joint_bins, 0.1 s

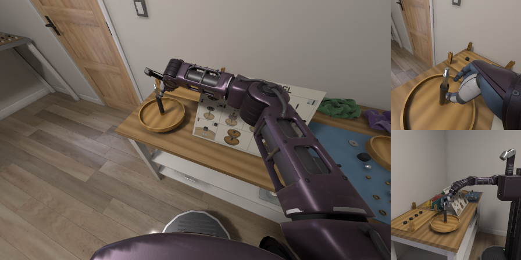R joints 90 -1 -90 66 61 -53 86, 600 204 170, -1 48 -88, 100 3 1, 19, tips 13 17 105, 13 61 105, 6 36 62, -8 34 54, -18 33 48. Torso joints 650. Base. Head 6 52. Camera 127 7 524, 62 6 -79, 10 -100 0

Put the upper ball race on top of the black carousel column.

128 128 128 128 128 128 128 60 128 128 128 128 128 128 128 128 128 128 128 128 128 128 128 128 128 128 128 128 128
